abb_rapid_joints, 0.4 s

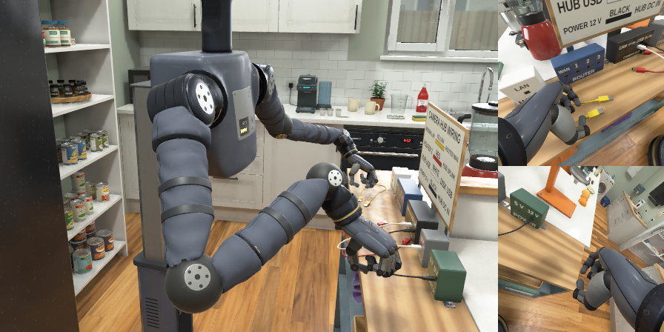R joints 21 38 -40 130 16 -92 51, 451 -164 138, 0 0 -100, 100 0 0, 4, tips 18 33 106, 18 61 108, 6 43 74, -10 40 66, -22 39 59. L joints -3 56 20 46 100 -73 -50, 378 629 36, 0 -46 -89, -100 0 0, 10, tips 17 -29 106, 18 -65 108, 7 -44 74, -10 -41 66, -22 -40 59. Torso joints 874. Base. Camera 452 -962 607, -30 91 -30, 95 32 1
T_ROB_R: MoveAbsJ [21.2,37.7,-39.5,129.7,16.2,-92.2,51.3], vmax, fine, tool0;
T_ROB_R: g_MoveTo 3.9;
T_ROB_R: Set_thumb [17.6,33.2,106.1];
T_ROB_R: Set_index [18.3,60.9,107.5];
T_ROB_R: Set_middle [6.2,43.3,74.1];
T_ROB_R: Set_ring [-9.7,40.5,65.6];
T_ROB_R: Set_little [-21.6,39.4,59.5];
T_ROB_L: MoveAbsJ [-2.7,55.7,20.0,46.1,100.4,-72.8,-50.0], vmax, fine, tool0;
T_ROB_L: g_MoveTo 10.5;
T_ROB_L: Set_thumb [17.0,-28.9,106.4];
T_ROB_L: Set_index [17.6,-65.0,107.9];
T_ROB_L: Set_middle [6.6,-43.8,73.9];
T_ROB_L: Set_ring [-9.9,-40.5,65.7];
T_ROB_L: Set_little [-21.6,-39.6,59.1];
Set_torso [873.8];
Set_base [0.0,0.0,0.0];

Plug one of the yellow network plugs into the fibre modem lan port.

T_ROB_R: MoveAbsJ [21.3,37.7,-39.5,129.6,16.2,-92.2,51.2], vmax, fine, tool0;
T_ROB_R: g_MoveTo 3.8;
T_ROB_R: Set_thumb [18.1,32.9,106.1];
T_ROB_R: Set_index [17.8,61.3,108.1];
T_ROB_R: Set_middle [6.2,43.3,74.0];
T_ROB_R: Set_ring [-9.7,40.5,65.7];
T_ROB_R: Set_little [-21.4,39.2,59.0];
T_ROB_L: MoveAbsJ [-1.0,55.3,19.0,44.0,99.8,-72.6,-51.5], vmax, fine, tool0;
T_ROB_L: g_MoveTo 10.7;
T_ROB_L: Set_thumb [17.0,-28.7,106.4];
T_ROB_L: Set_index [16.9,-65.6,107.9];
T_ROB_L: Set_middle [6.6,-43.8,74.0];
T_ROB_L: Set_ring [-9.9,-40.4,65.8];
T_ROB_L: Set_little [-21.4,-39.6,59.2];
Set_base [0.2,0.0,0.0];
